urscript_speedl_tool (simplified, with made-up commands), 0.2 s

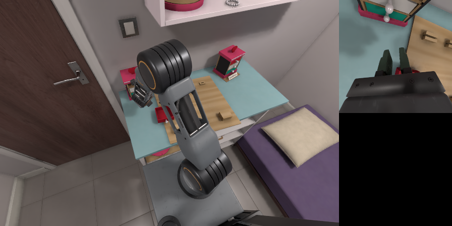R -138 643 524, -7 79 60, 72 -37 58, 20. Base. Camera 1536, 0 83 55, 100 0 0

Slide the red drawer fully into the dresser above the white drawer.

speedl(in_tool([-0.048, 0.005, -0.027, -0.08, -0.23, -0.64]), a=5)
rq_move(201)
set_base([0.000, 0.000, 0.00])
